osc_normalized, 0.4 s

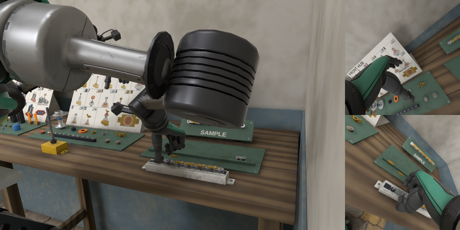R 406 -261 37, 0 0 -100, 100 -2 0, 18, tips 17 23 106, 17 70 108, 6 43 74, -10 41 65, -22 40 58. L 589 24 223, 0 0 -100, -100 0 0, 96, tips 15 12 123, 21 -106 124, 4 -106 125, -13 -107 122, -28 -104 102. Base. Camera -210 -598 370, 86 43 -28, 43 -90 -6

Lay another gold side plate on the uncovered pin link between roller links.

[0.092, 0.012, 0.018, 0.001, -0.003, -0.477, 0.61, 0.000, 0.000, 0.000, 0.000, 0.000, 0.000, 0.000, 0.000, 0.000, 0.000, -0.006, 0.009, 0.002, -0.007, 0.009, 0.000, 0.000, 0.000, 0.000, 0.000, 0.000, -1.00, 0.000, 0.000, 0.000, 0.000, 0.000, 0.000, 0.000, 0.000, 0.000, 0.000, 0.000, 0.000, 0.000, 0.000, 0.000, 0.000, 0.000, 0.000]
